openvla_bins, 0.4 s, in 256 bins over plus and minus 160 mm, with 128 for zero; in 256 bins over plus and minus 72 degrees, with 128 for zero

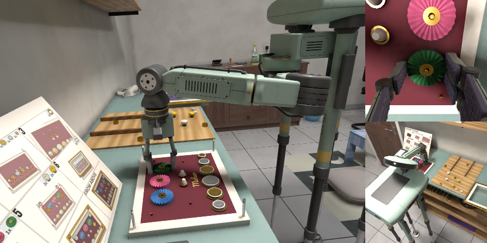R -61 123 679, 5 94 35, -99 8 -6, 52. Base. Camera 383, -5 -94 -35

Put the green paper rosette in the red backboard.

128 128 128 128 127 128 143 128 128 128
